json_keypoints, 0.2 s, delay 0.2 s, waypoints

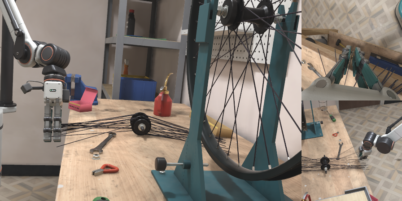R 564 -27 -5, 31 -25 -92, -64 66 -40, 13. Camera 1303 -673 275, -52 84 -15, 84 54 10
{"arm": {"points": [526.7, 2.5, 105.2, 574.3, -38.3, 1.6, 553.3, -16.5, -11.5]}}

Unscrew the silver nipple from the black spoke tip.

{"arm": {"points": [562.5, -29.9, 114.7, 578.4, -39.3, -5.1, 553.5, -17.7, -5.5]}}
